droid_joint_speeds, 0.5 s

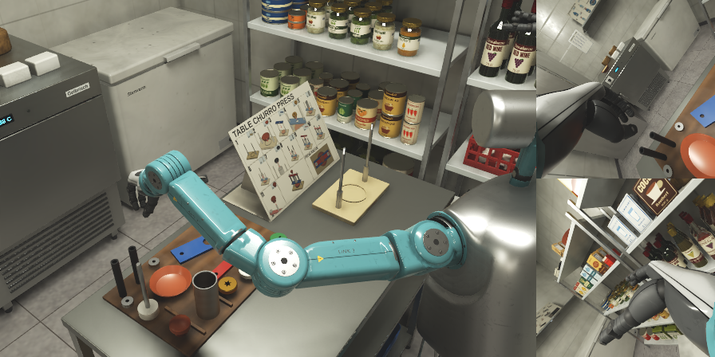R joints 92 42 -7 127 34 -106 119, 499 -316 547, 86 50 3, 50 -86 -2, 96, tips 15 -12 123, 21 106 124, 4 106 125. L joints 137 85 -95 62 80 -69 -13, 487 721 264, 14 18 -97, -95 -26 -18, 14, tips 15 -32 124, 24 -62 126, 6 -61 125. Torso joints 212. Base. Camera -438 817 991, 74 -33 -59, -41 -91 0

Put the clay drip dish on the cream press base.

[0.02, 0.00, 0.00, -0.01, 0.00, -0.01, 0.00, 0.00, 0.000, 0.000, 0.000, 0.000, 0.000, 0.000, 0.000, 0.000, 0.000, -0.11, 0.33, -0.05, 0.37, 0.10, 0.23, -0.06, 0.85, 0.000, 0.000, 0.000, 0.000, 0.000, 0.000, 0.000, 0.000, 0.000, -0.003, 0.000, 0.000, 0.000]
